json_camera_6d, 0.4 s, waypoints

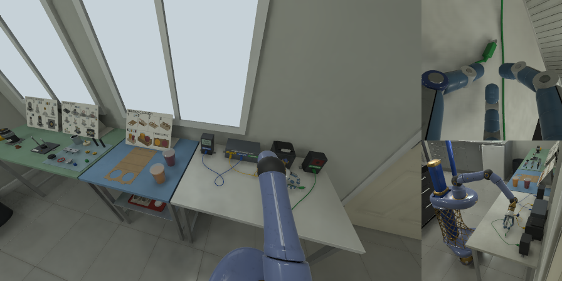R 508 261 854, 79 58 21, 9 23 -97, 21, tips 0 -19 147, 16 9 146, -16 10 146. Base. Camera 780, 0 -79 -62
{"arm": {"position": [0.508, 0.261, 0.854], "rotation": [0.607, -0.785, -0.128, 0.090, 0.228, -0.969], "gripper": 0.021, "thumb": [0.000, -0.019, 0.147], "index": [0.016, 0.009, 0.146], "middle": [-0.016, 0.010, 0.146]}, "base": [0.000, 0.000, 0.000]}

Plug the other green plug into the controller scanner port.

{"arm": {"position": [0.546, 0.270, 0.859], "rotation": [0.634, -0.756, -0.164, 0.024, 0.231, -0.973], "gripper": 0.021, "thumb": [0.000, -0.019, 0.147], "index": [0.016, 0.009, 0.146], "middle": [-0.017, 0.010, 0.147]}, "base": [0.000, 0.000, 0.000]}
